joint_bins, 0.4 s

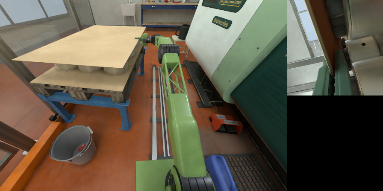R joints 1 64 38 -88 -79 -11, 1207 223 766, 20 98 0, 0 0 -100, 4. Torso joints 164. Base. Head -3 44. Camera 22 191 1089, 72 -4 -69, -5 -100 0

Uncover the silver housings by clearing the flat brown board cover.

137 124 139 127 119 122 1 128 128 128 128 128 128
